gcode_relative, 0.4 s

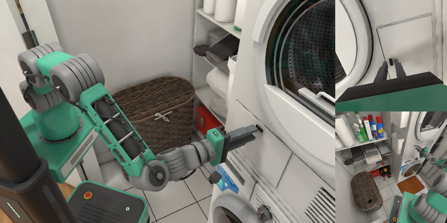R 144 -658 1055, 70 -71 0, 0 0 -100, 24. Camera -444 -620 1618, 70 27 -66, 34 -94 -2

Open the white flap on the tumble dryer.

G91 G1 X7.6 Y-6.3 Z-0.5
